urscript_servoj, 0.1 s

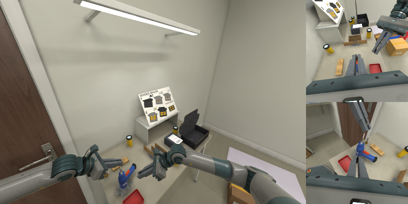R joints 38 46 -53 124 -116 56 -8, 529 -71 966, 26 69 -68, 94 -35 0, 7. L joints 69 46 -84 122 -125 41 22, 588 31 1030, 38 -68 -63, -88 -48 0, 7. Torso joints 806. Base. Camera 144 -27 1567, 88 -27 -39, -29 -96 0
servoj([0.6585, 0.8015, -0.9300, 2.1590, -2.0188, 0.9818, -0.1406]) # right
rq_move(240) # right
servoj([1.1966, 0.7996, -1.4664, 2.1248, -2.1755, 0.7132, 0.3810]) # left
rq_move(240) # left
set_torso([0.806])
set_base([0.000, 0.000, 0.0000])

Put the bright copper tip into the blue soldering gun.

rq_move(255) # right
servoj([1.1882, 0.7971, -1.4668, 2.1213, -2.1845, 0.7103, 0.3811]) # left
rq_move(255) # left
set_base([0.000, 0.000, 0.0001])
